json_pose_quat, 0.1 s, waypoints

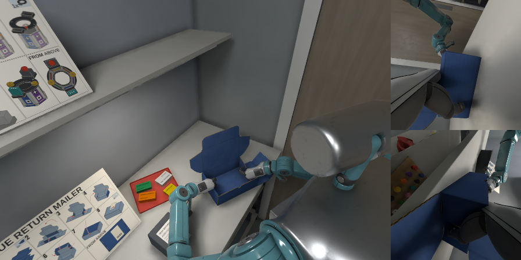R 513 -124 29, 82 -11 -56, 10 99 -6, 0, tips 17 38 124, 22 51 126, 4 50 124. L 536 86 33, 55 -41 -73, 29 91 -29, 17, tips 14 -32 123, 22 -66 124, 4 -63 124. Base. Camera -23 421 881, 70 -37 -61, -51 -86 -6
{"right": {"position": [0.513, -0.124, 0.029], "rotation": [0.466, 0.029, 0.883, -0.048], "gripper": 0.000, "thumb": [0.017, 0.038, 0.124], "index": [0.022, 0.051, 0.126], "middle": [0.004, 0.050, 0.124]}, "left": {"position": [0.536, 0.086, 0.033], "rotation": [0.314, 0.090, 0.926, -0.190], "gripper": 0.017, "thumb": [0.014, -0.032, 0.123], "index": [0.022, -0.066, 0.124], "middle": [0.004, -0.063, 0.124]}, "base": [0.000, 0.000, 0.000]}

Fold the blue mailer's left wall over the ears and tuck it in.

{"right": {"position": [0.514, -0.126, 0.024], "rotation": [0.474, 0.027, 0.878, -0.050], "thumb": [0.017, 0.066, 0.111], "index": [0.020, 0.033, 0.118], "middle": [0.005, 0.042, 0.120]}, "left": {"position": [0.537, 0.086, 0.026], "rotation": [0.313, 0.091, 0.925, -0.195], "gripper": 0.002, "thumb": [0.017, -0.048, 0.118], "index": [0.021, -0.057, 0.122], "middle": [0.005, -0.058, 0.123]}, "base": [0.000, -0.001, 0.000]}
